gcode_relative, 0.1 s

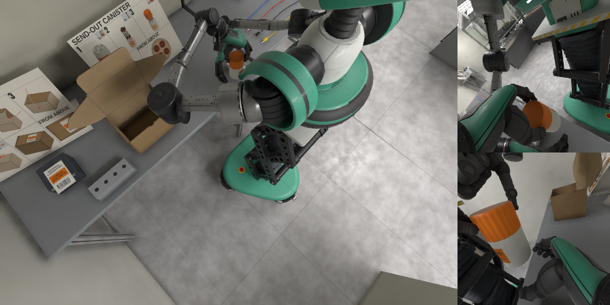R 333 -4 934, -81 7 -58, 8 100 1, 80, tips 15 -1 124, 21 94 125, 4 94 125, -13 95 122, -28 96 106. L 309 8 1069, 0 -1 -100, 58 82 -1, 54, tips 16 -13 124, 24 -82 125, 6 -83 125, -10 -43 56, -22 -42 51. Base. Camera -124 526 1846, 21 -25 -94, -72 -69 2

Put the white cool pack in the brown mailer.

T1 G91 G1 X12.9 Y-11.3 Z-0.4 A-1.1 B-5.8 C0.4 S80.0
T2 G91 G1 X0.0 Y0.0 Z0.0 A0.0 B0.0 C0.0 S39.5
